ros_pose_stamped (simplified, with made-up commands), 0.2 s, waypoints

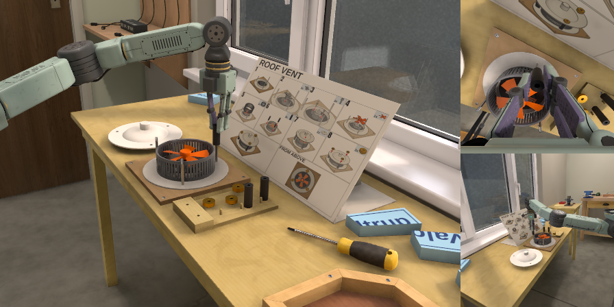R 848 -21 126, 0 0 -100, 45 -89 0, 19. Base. Camera 264 -1075 568, 47 79 -40, 86 -50 1
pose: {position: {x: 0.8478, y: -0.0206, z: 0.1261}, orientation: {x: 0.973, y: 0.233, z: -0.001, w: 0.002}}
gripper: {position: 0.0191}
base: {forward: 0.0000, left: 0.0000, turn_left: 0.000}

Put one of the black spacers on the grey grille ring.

pose: {position: {x: 0.8478, y: -0.0206, z: 0.1022}, orientation: {x: 0.972, y: 0.233, z: -0.001, w: 0.002}}
gripper: {position: 0.0080}
base: {forward: 0.0000, left: -0.0001, turn_left: 0.000}
